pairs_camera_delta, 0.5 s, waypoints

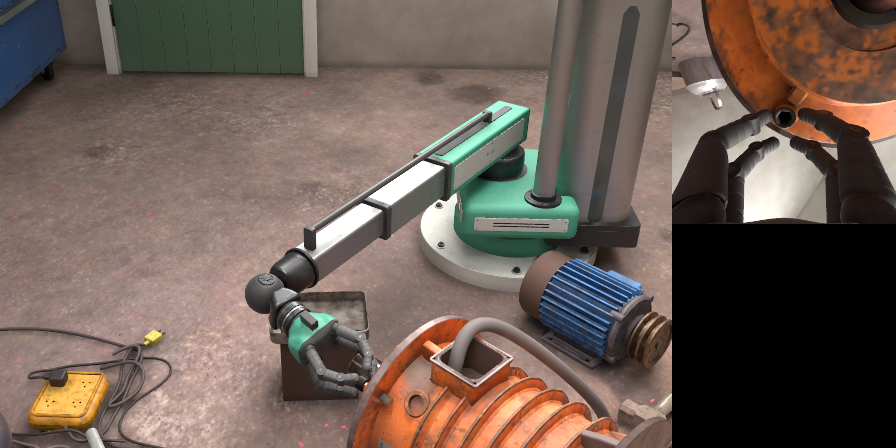R 39 251 1307, 68 51 -53, 73 -55 41, 28, tips 18 -20 146, 18 24 147, -18 14 145, -18 -14 145. Camera 1184, -1 -86 -51

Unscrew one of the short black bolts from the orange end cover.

position x=-5 y=+3 z=-1 rotation rx=+12.4 ry=+8.6 rz=-8.7 grip=+1 thumb thumb_x=+0 thumb_y=-2 thumb_z=+1 index index_x=+0 index_y=-1 index_z=+0 middle middle_x=+0 middle_y=+9 middle_z=+2 ring ring_x=+0 ring_y=-8 ring_z=+2
